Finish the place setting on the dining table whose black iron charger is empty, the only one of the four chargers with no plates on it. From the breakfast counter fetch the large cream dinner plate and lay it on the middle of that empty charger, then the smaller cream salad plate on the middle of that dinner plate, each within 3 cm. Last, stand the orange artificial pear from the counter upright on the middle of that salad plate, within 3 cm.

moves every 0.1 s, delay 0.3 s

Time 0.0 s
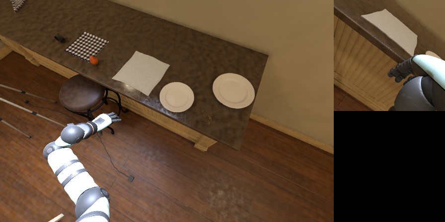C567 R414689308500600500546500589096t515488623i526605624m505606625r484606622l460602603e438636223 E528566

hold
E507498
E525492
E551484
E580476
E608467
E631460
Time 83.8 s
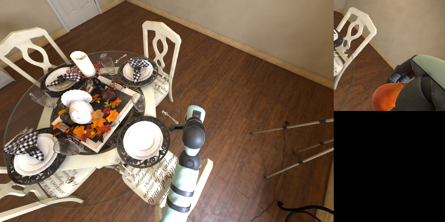C562 R526656323506597523525476594043t515518624i523576625m505576625r487569622l467569609e497647211 E509562

B487530537
B490525531
B492519525
B494515518
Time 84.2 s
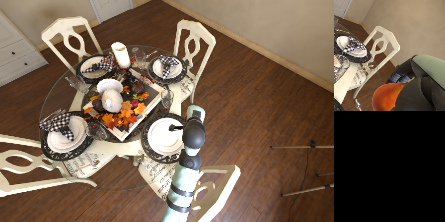C562 R526656323506597523524476594043t515518624i523576625m505576625r487569622l467569609e498647212 E509562

B496510512
B498505506
hold
hold
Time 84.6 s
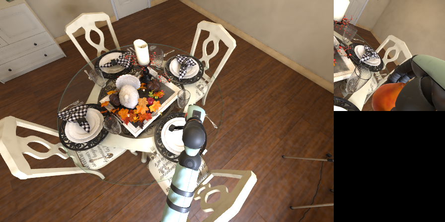C562 R526656323506597523524476594043t515518624i523576625m505576625r487569622l467569609e499647212 E509562

hold
hold
R500507500
R500517501
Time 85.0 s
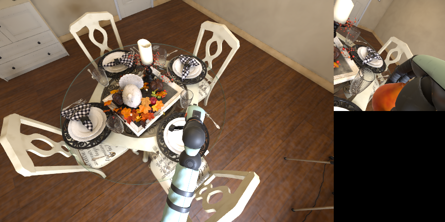C562 R526656323506597523524476594043t515518624i523576625m505576625r487569622l467569609e500647212 E509562

R500530501499500501500
R501540501498500501500
R501546501498500501500
R501548502499500501500
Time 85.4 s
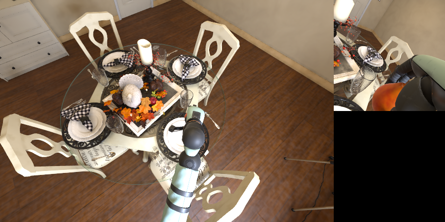C562 R526660323506597523525476594043t515518624i523576625m505576625r487569622l467569609e500647211 E509562

R501549502499500501500
R501549501498500501500
R501548501498500501500
R501548502498500500500
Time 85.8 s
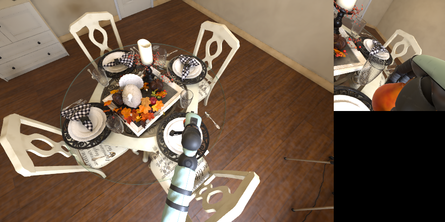C562 R527680324504598521525479595043t515518624i523576625m505576625r487569622l467569609e499648208 E509562

R501548502498500500500
R500545501498500500500
R500544500497500500500t503515498
R500542501497500500500
